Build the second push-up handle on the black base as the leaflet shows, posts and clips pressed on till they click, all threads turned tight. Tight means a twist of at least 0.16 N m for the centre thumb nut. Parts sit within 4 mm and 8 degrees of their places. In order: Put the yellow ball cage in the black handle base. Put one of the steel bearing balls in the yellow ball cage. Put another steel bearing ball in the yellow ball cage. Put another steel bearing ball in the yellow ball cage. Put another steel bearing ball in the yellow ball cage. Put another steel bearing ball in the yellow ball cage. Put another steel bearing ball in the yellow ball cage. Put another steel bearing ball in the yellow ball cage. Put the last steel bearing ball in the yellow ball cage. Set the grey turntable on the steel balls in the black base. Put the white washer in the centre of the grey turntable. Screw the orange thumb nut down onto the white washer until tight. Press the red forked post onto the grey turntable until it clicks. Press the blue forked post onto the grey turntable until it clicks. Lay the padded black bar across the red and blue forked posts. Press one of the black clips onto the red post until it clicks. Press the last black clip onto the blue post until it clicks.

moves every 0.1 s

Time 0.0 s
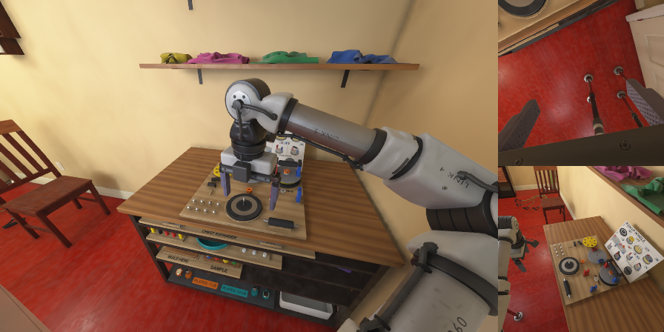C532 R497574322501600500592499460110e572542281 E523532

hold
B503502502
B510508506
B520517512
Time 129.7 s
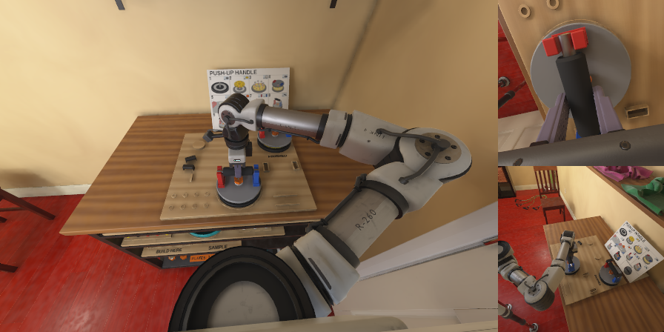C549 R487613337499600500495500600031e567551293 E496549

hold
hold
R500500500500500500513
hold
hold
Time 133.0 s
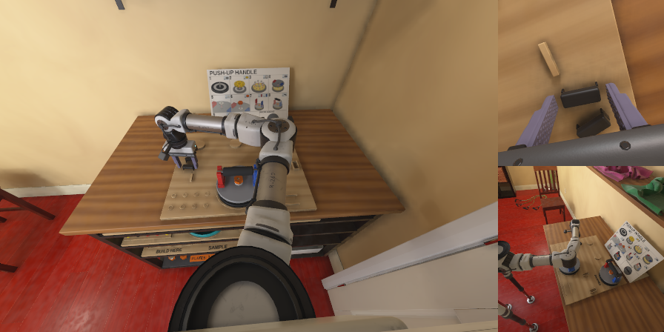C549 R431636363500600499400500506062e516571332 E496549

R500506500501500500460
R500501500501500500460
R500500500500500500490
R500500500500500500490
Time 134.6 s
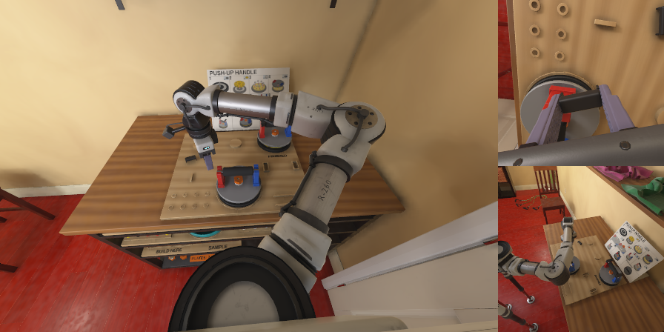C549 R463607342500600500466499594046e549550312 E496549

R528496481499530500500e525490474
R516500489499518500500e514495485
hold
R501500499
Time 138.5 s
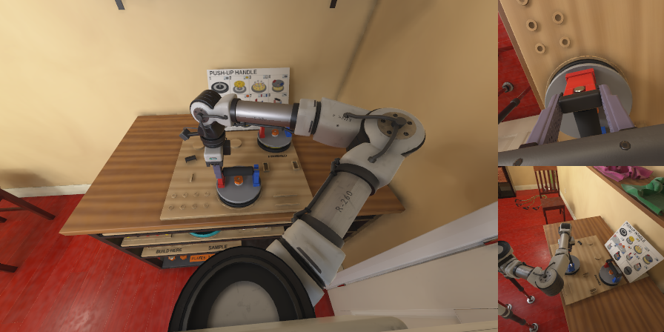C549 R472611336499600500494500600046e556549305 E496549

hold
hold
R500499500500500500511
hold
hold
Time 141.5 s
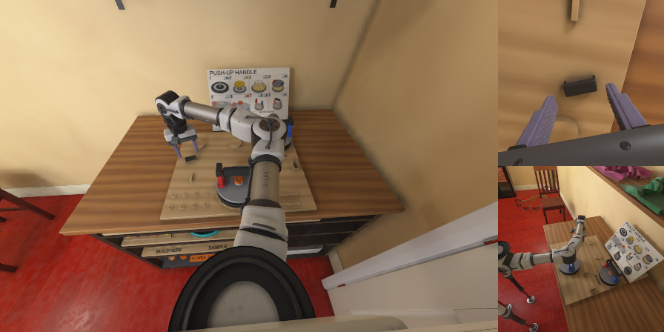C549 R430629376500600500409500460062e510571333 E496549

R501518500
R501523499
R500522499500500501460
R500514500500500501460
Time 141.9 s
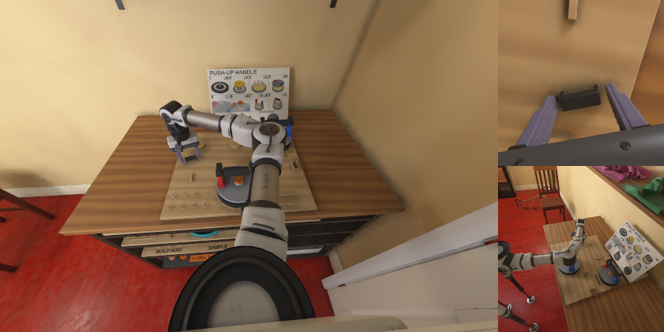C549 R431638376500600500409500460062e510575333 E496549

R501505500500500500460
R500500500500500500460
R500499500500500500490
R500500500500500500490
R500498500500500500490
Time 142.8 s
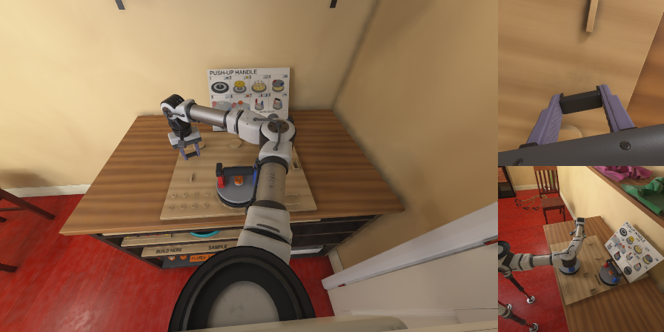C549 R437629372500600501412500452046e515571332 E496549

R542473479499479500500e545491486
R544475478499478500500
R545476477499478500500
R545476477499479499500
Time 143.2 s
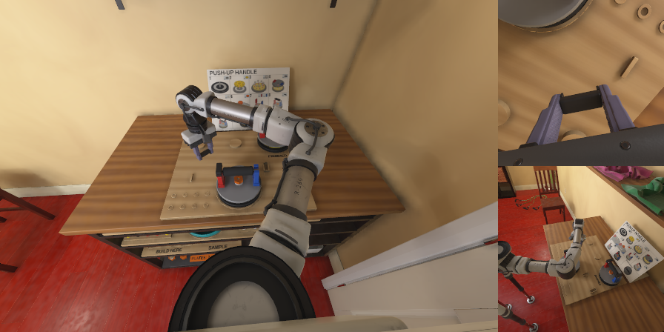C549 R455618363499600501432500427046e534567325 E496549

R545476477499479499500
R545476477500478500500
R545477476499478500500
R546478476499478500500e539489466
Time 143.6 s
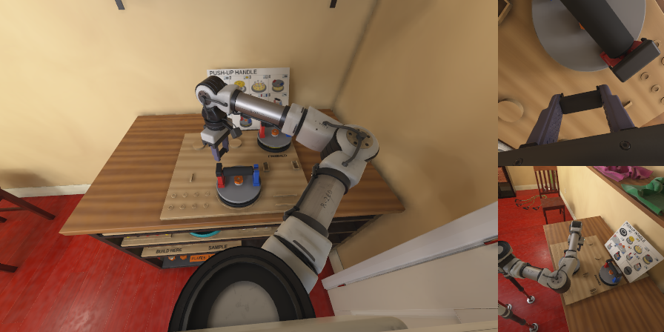C549 R474608353500600500458500409046e551564314 E496549

R547482476499477500500e537485462
R548487476500477500500e537489458
R549493475500477500500e536490453
R548498476500477500500e532495453
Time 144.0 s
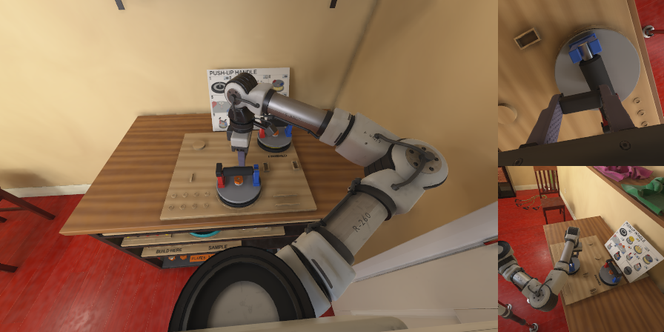C549 R494604343500600501490501400046e567559296 E496549

R537504481499482500500e524504464
R525508487499488500500e515512478
R512507494
R504503498500498499500
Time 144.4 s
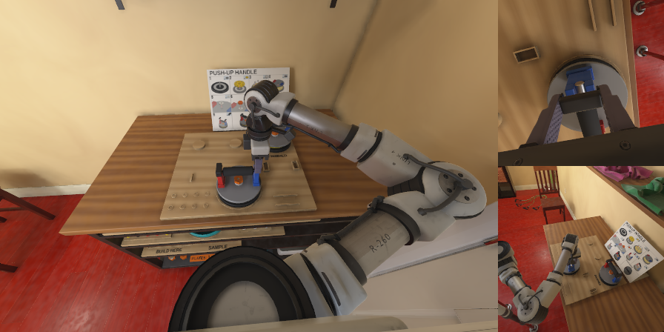C549 R503606338500600500505500400046e575562285 E496549

hold
hold
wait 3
R499501501
R498503501500499500500
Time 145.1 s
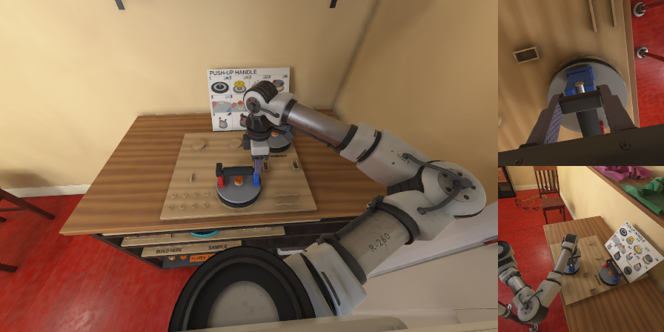C549 R503606338500600500506500400046e574561285 E496549

R498504501500498500500
R499504501
R500505500
R500505500
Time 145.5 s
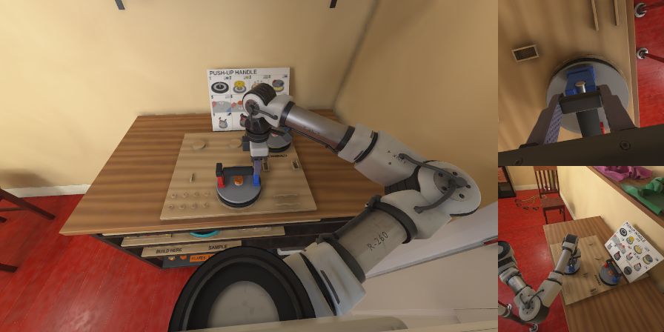C549 R503608339500600500508500400046e574562286 E496549

R500505500
R500505500
R500505500
R500505500
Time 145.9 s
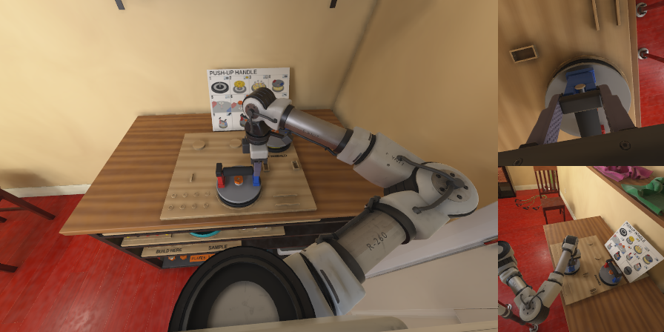C549 R503610339500600500507500400046e574563286 E496549

R500504500
R500500500
hold
hold
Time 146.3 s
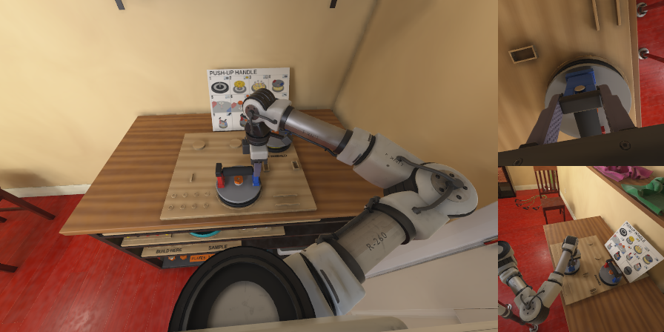C549 R503610339500600500507500400046e575564286 E496549

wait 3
R500501500
R500505500
R500509500
R500513500
R500517500
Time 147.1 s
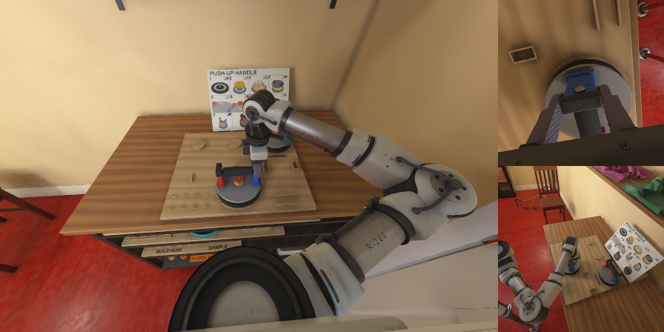C549 R503611339500600500507500400046e575564286 E496549

R500517500
R500515500
R499507500
R499499500
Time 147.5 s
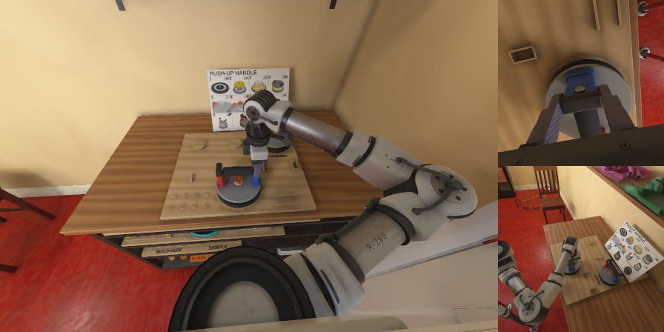C549 R503611339500600500507500400046e575564286 E496549

R500497500
hold
hold
R500500500
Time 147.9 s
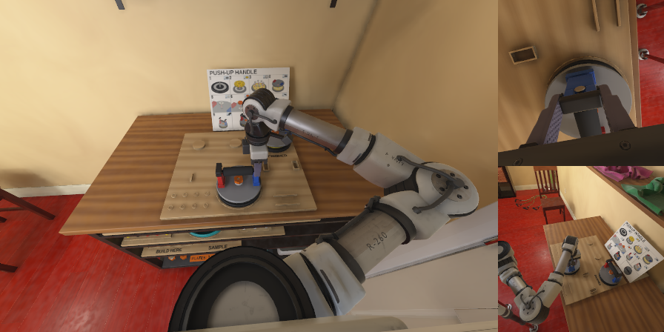C549 R503610339501600500507500400046e574563286 E496549

hold
hold
hold
R500500500
hold
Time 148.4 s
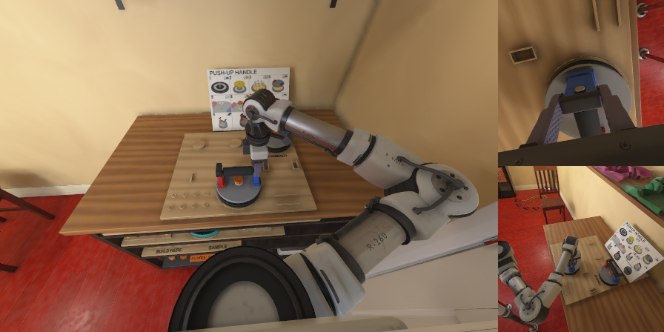C549 R503611339500600500507500400046e575564285 E496549

hold
hold
R500500500500500500511
hold
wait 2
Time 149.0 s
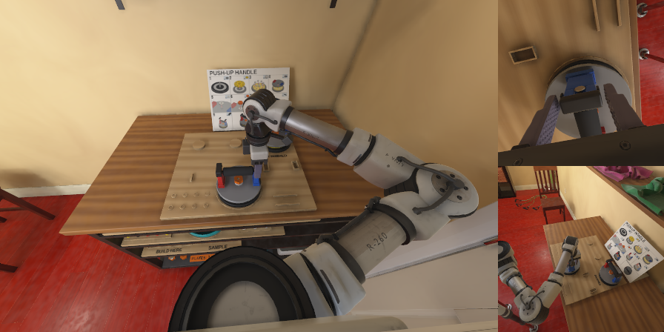C549 R503611339500600500507500400057e575564285 E496549

hold
R500492500
R499481500500500500523
R499468495e497480497
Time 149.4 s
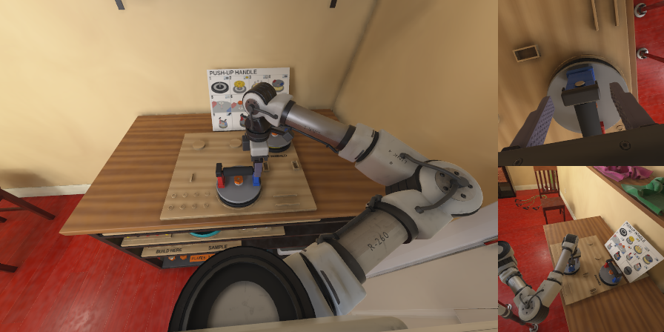C549 R503605338500600500508500400078e574562285 E496549

R499457490e496462488
R498452482e497460483
R497454475e498470482
R498462475
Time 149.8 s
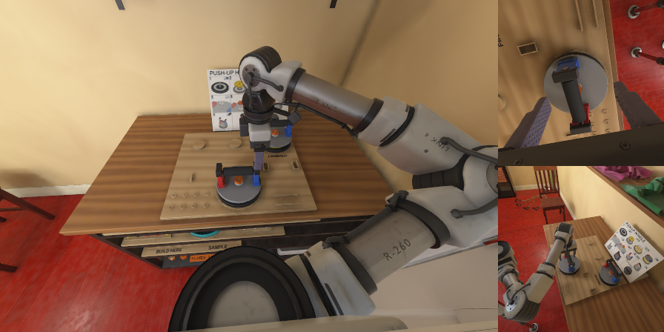C549 R502586330501600500507500400080e573547279 E496549

R499471481
R499482488
hold
hold
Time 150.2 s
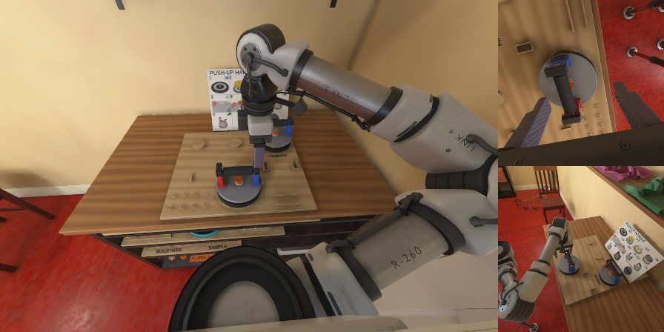C549 R502580326501600500507500400080e573544276 E496549

hold
hold
hold
hold
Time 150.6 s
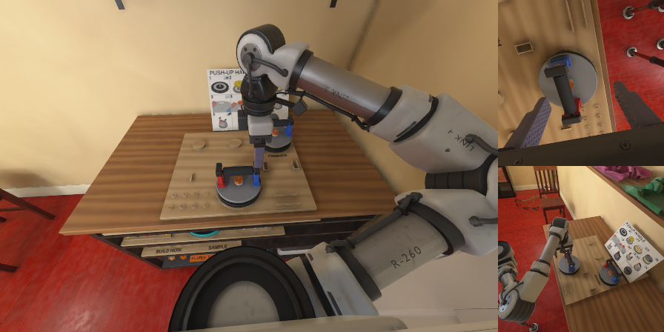C549 R502580326501600500507500400080e573544276 E496549

hold
hold
hold
hold
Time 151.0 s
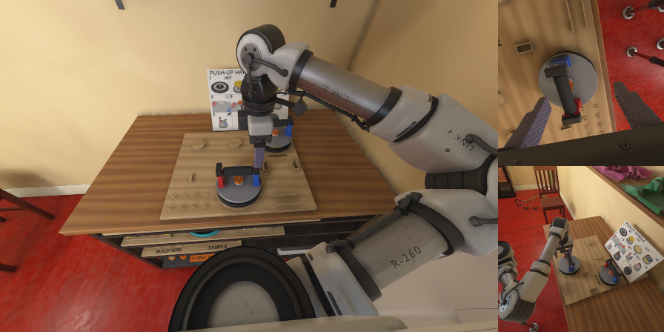C549 R502580326501600500507500400080e573544276 E496549

done
